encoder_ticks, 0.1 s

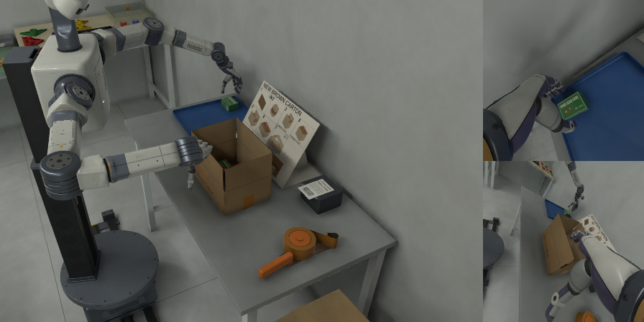R joints 42 86 -44 104 130 -68 -70, 430 -350 284, 3 17 -98, 21 96 17, 96, tips 15 -36 106, 21 130 107, 4 131 108, -13 130 104, -31 125 83. L joints 81 52 -108 52 89 -45 28, 645 518 108, -21 -7 -97, -90 -37 22, 73, tips 15 -3 124, 21 -91 126, 4 -91 126, -13 -91 122, -28 -93 108. Torso joints 743. Base. Camera 427 -1485 1154, 11 80 -59, 99 -13 0
2529,3028,1542,3236,3530,1269,1252,96,15,-36,106,21,130,107,4,131,108,-13,130,104,-31,125,83,2971,2640,820,2643,3056,1532,2363,73,15,-3,124,21,-91,126,4,-91,126,-13,-91,122,-28,-93,108,743,0,0,2048

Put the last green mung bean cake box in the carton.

2529,3028,1542,3234,3531,1268,1249,96,15,-36,106,21,130,107,4,131,108,-13,130,104,-31,125,83,2966,2647,826,2641,3058,1545,2362,72,15,-3,124,21,-90,126,4,-91,126,-13,-91,122,-28,-93,108,743,0,0,2048
